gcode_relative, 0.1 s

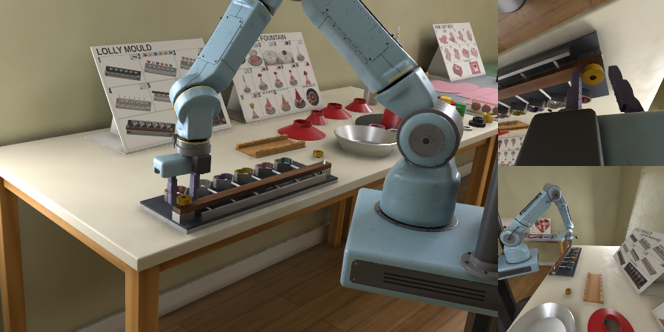R 502 135 846, 0 0 -100, 62 79 0, 37. Base. Camera 145 1149 1303, 22 -91 -34, -96 -26 7

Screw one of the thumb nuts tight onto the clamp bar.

G91 G1 X3.2 Y-0.8 Z-0.5 A-0.1 B0.0 C11.1 S37.2
